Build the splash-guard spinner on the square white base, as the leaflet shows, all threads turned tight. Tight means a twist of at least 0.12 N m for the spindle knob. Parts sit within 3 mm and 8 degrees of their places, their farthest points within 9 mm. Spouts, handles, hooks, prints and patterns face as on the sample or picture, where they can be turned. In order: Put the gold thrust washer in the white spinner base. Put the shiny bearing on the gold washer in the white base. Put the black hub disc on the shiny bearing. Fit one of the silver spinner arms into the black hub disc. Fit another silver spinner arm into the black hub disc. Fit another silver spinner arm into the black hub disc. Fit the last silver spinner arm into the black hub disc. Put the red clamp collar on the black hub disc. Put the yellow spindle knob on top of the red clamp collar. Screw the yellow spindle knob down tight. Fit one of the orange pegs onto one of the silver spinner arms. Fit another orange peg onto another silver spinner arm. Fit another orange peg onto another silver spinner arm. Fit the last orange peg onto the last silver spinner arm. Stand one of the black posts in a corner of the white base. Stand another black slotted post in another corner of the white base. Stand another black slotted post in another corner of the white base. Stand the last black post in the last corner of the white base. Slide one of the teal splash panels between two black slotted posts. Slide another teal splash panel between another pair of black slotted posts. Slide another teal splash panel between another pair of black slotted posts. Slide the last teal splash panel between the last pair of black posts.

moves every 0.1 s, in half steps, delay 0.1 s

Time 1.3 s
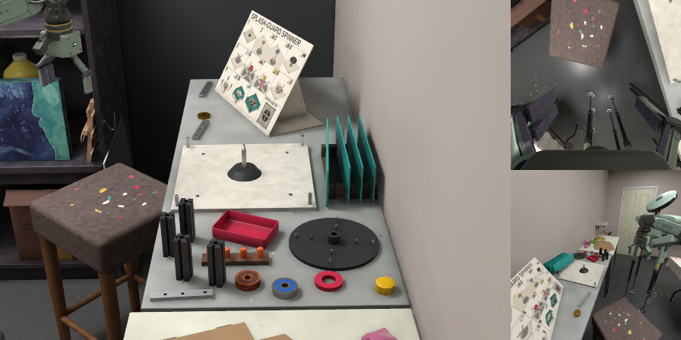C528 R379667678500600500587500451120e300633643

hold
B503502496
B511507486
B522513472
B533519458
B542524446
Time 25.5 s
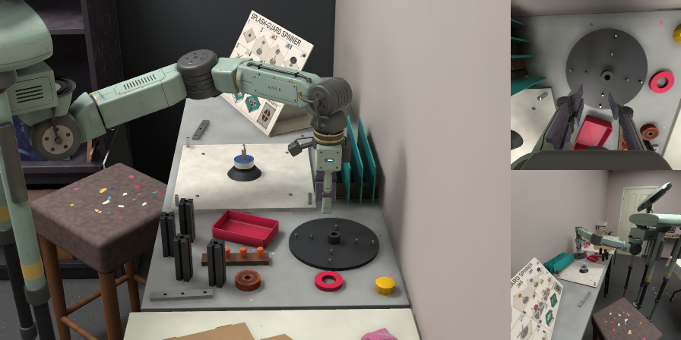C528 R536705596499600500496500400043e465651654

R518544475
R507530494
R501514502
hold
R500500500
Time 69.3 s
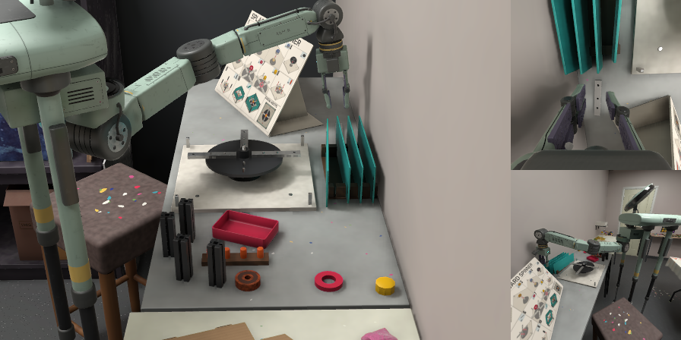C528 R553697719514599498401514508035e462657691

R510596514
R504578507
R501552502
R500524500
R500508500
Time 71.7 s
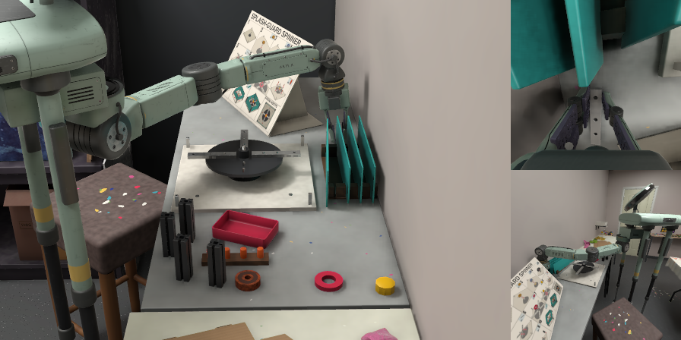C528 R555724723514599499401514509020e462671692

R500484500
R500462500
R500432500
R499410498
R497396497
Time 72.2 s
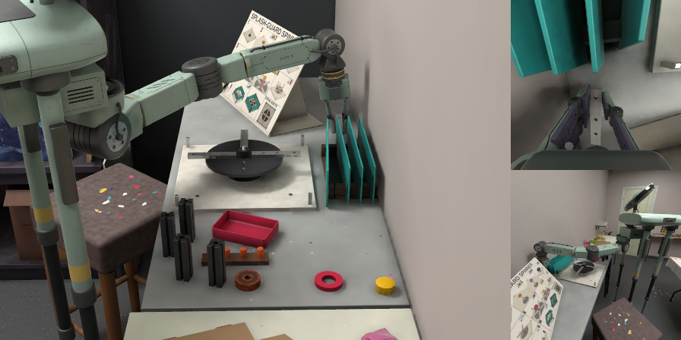C528 R555715722514599499401514509020e463667692

R491390490e502438491
R473404470
R455424446500498500500
R437454425
R431478417498496501500e419500546
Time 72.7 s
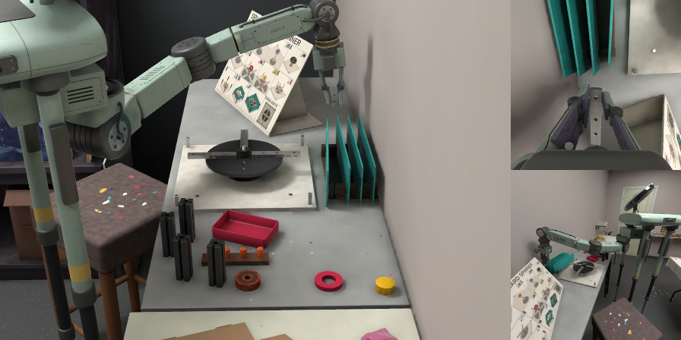C528 R547690712515599500401515509020e453655696

R425498410e424504541
R425504412499498502500e434510532
R427508412499498502500e443512525
R427508410e445508520
R427508410496496501500e451510517
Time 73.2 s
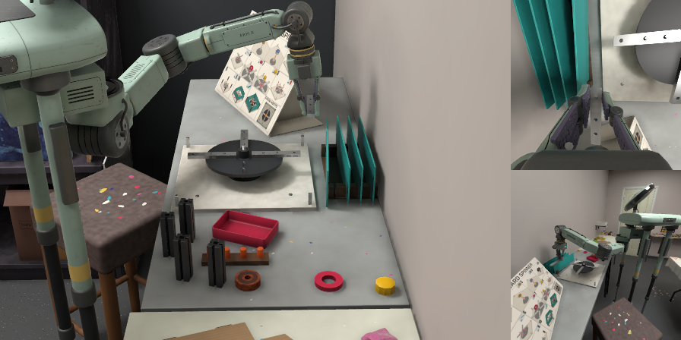C528 R530690691514599501401514506020e438657704

R425506412e456510514
R427506412e461504510
R427506410499498502500e467502509
R427508410499496502500e476498504
R427506412e478496504
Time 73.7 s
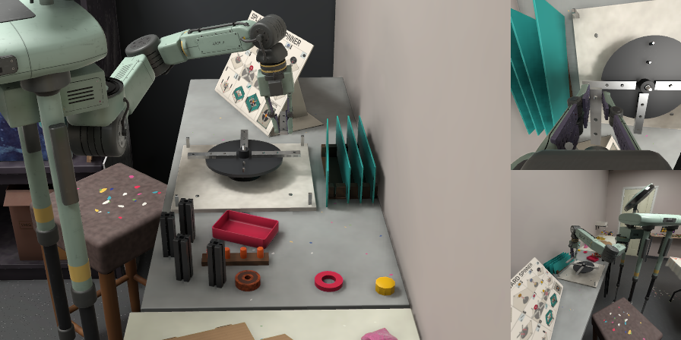C528 R510692666514599501401514503020e425658707

R427506410498498501500e484496502
R427506412498496501500e492494500
R427510412e498492499
R430518415e501490498
R450536436498498501500
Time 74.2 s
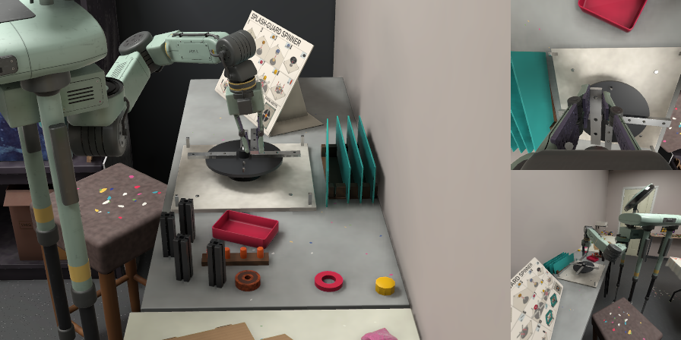C528 R493694646514599501401514501020e422656707

R471554460
R487550483
R496534493
R499514498
R500506500
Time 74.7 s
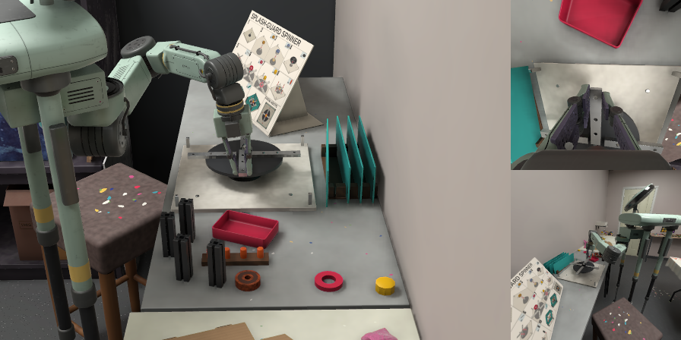C528 R488704638514599500401514500020e423659707

hold
hold
R502484499
R502472499501500502500
R502480499499500511500
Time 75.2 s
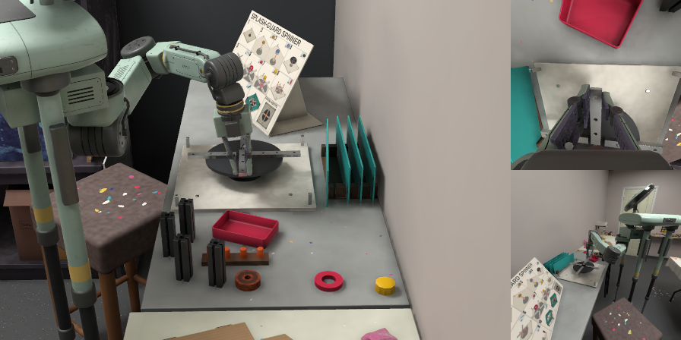C528 R488702638514599500401514500020e424658707

R502498499499500521500
R504514499
R502522499502500506500e506500500
R498516501
hold
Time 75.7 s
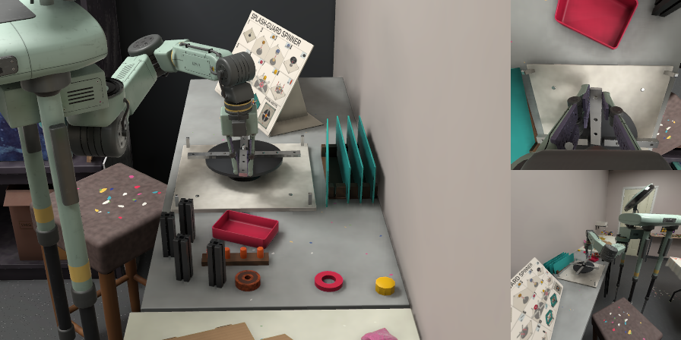C528 R488704638504600500400504500020e428657706

hold
hold
R502504499
R502510499
R502514499
R500514500
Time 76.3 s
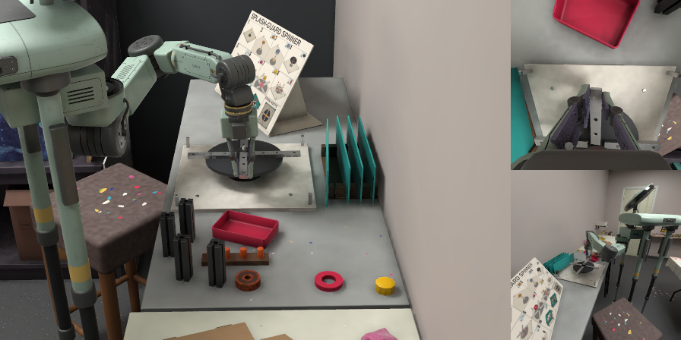C528 R488706638504600500400504500020e428658706

R500512500
R500512500
hold
hold
hold
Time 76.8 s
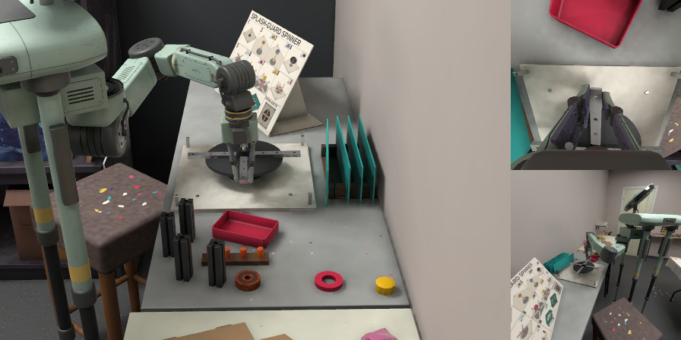C528 R488708638504600500400504500020e428660707

R500500500501500502510
hold
hold
hold
hold
hold
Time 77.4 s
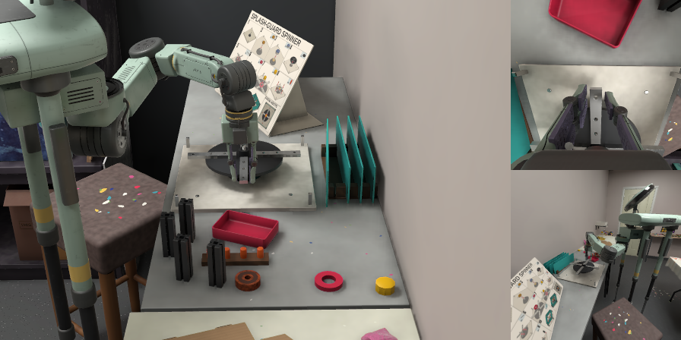C528 R488708638503600500400503500030e428660707

R500492500
R500476500
R505460488
R517448469e537460484
R530458442500500500540e567456472
R543480419500500500540e595464459
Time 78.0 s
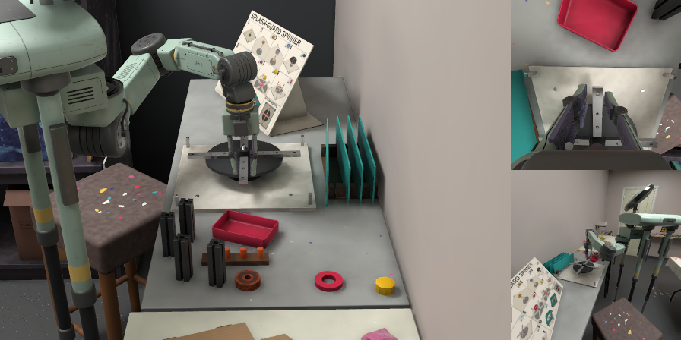C528 R490700634504600500400504500030e436653703

R549504404499500502540e607476449
R551514402499500502537e607484441
R551514402e601486434
R549514402e593490430
R551516402e588494425
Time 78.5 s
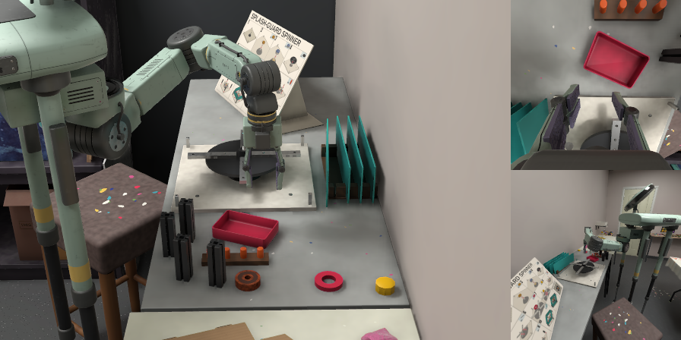C528 R502700613502600500400502500059e458648692

R553516401500502500500e585498420
R553516401e577500416
R551514404500500500500e568500414
R549514404e562506413
R551514402498500501500e557512411
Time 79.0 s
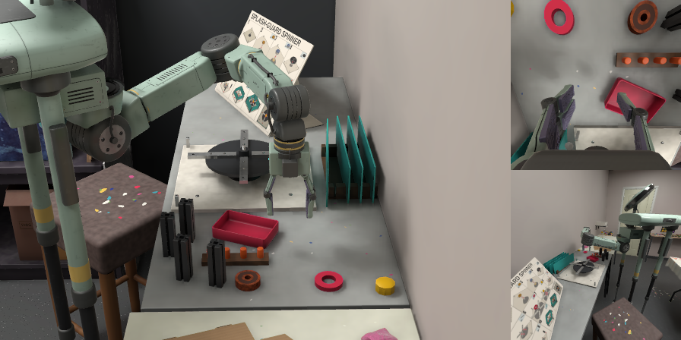C528 R516704587501600501400501500071e480647670

R551516402e552514406
R553516403e545510402
R547524411e536514410
R541538421500500500500e530524418
R529546445e520528443
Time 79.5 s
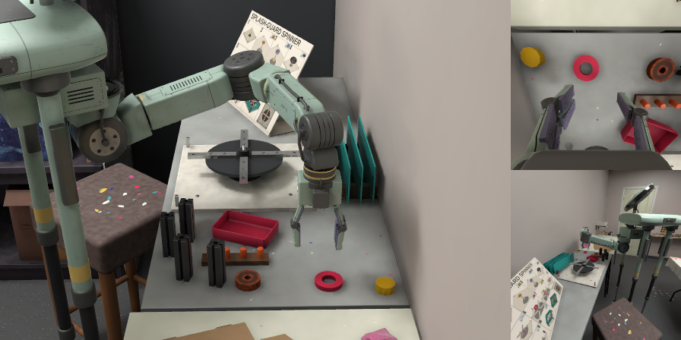C528 R530709560500600500400500500071e495651641

R516546475e510528477
R507534494e502518501
hold
hold
hold
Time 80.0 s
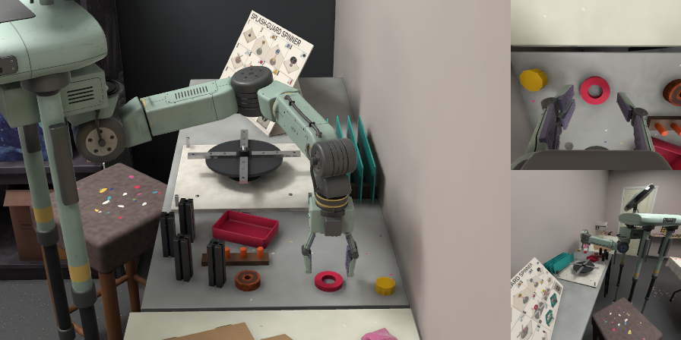C528 R533718555500600500400500500071e496655638

R500514500
R500530500
R500536500
R501530502499500498460
R500518500499500498460
